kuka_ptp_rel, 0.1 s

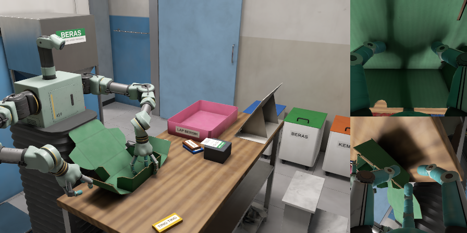R joints 92 66 -100 99 -79 73 -15, 474 -281 951, 4 58 -81, -95 -22 -21, 36, tips 0 -26 146, 23 13 147, -22 13 146. L joints 87 17 -101 85 -123 91 163, 544 46 869, 8 -1 -100, -49 87 -5, 88, tips 0 52 146, 45 -26 146, -45 -26 147. Torso joints 361. Base. Camera 1270 -998 1664, -44 81 -38, 88 48 1

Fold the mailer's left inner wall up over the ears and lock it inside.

R: PTP_REL {A1 -0.06, A2 -0.41, A3 -0.57, A4 -1.46, A5 1.42, A6 0.72, A7 -5.64}
R: GRIP(36.1)
L: PTP_REL {A1 0.12, A2 0.02, A3 0.03, A4 0.06, A5 0.07, A6 0.09, A7 -0.03}
L: GRIP(73.6)
SET_torso({t1 -1.1})
